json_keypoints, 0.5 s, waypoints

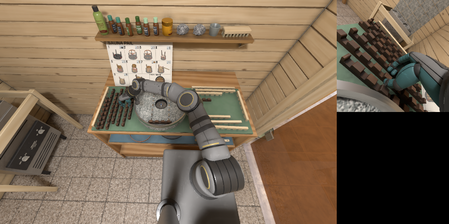R 472 447 39, 0 7 -100, 0 100 7, 19, tips 13 24 104, 20 56 106, 6 55 105. Base. Head 2 58. Camera 9 162 719, 52 2 -85, 3 -100 0
{"arm": {"points": [471.5, 438.6, 158.2, 471.9, 427.7, 37.1, 471.7, 466.8, 40.0], "thumb": [12.7, 23.7, 104.1], "index": [19.7, 55.7, 105.8], "middle": [5.8, 55.3, 105.2]}, "base": [0.0, 0.0, 0.000], "head": [0.032, 1.018]}

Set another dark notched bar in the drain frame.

{"arm": {"points": [471.2, 438.6, 155.7, 471.6, 430.8, 34.8, 471.4, 463.7, 37.2], "thumb": [12.7, 26.7, 104.1], "index": [19.7, 49.7, 104.9], "middle": [5.7, 51.7, 104.9]}, "base": [0.1, -0.1, 0.000]}
